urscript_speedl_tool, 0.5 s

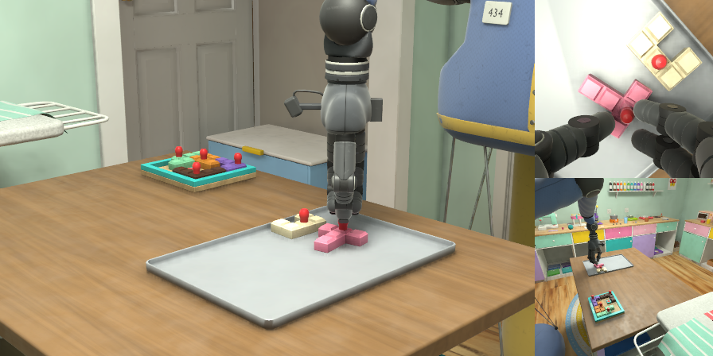R 107 347 1097, -1 100 0, 12 0 99, 16, tips 0 -20 176, 15 18 178, -15 18 178. Camera 408, 0 27 96, 100 1 0

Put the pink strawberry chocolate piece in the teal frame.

speedl(in_tool([0.001, 0.001, 0.030, 0.00, 0.00, 0.00]), a=5)
rq_move(228)
set_thumb([0.000, 0.000, 0.000])
set_index([0.000, 0.000, 0.000])
set_middle([0.000, 0.000, 0.000])
